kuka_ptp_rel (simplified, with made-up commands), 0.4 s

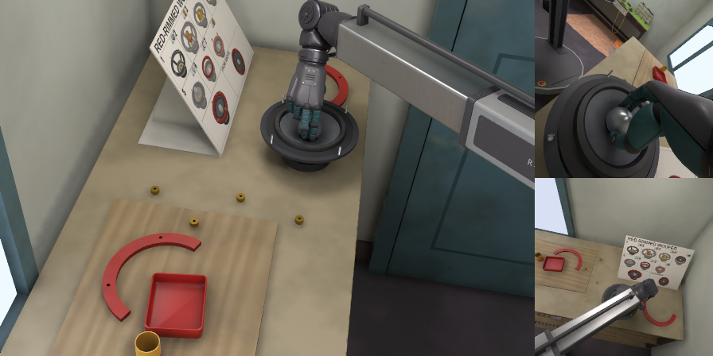R joints 33 83 317 27 -110 -132, 676 -323 92, 0 0 -100, -22 98 0, 44, tips 16 17 122, 25 76 123, 6 76 123, -8 28 64, -17 31 56. Torso joints 703. Base. Camera 383 818 1059, 23 -68 -70, -92 -37 7

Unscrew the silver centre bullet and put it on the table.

PTP_REL {A1 -0.09, A2 0.01, A3 1.3, A4 -0.30, A5 -0.30, A6 -0.15}
GRIP(49.2)
SET_thumb({thumb_x 0.7, thumb_y -4.5, thumb_z 0.1})
SET_index({index_x -0.8, index_y 4.2, index_z 0.2})
SET_middle({middle_x -0.1, middle_y 3.1, middle_z 0.2})
SET_ring({ring_x 0.1, ring_y 0.0, ring_z -1.8})
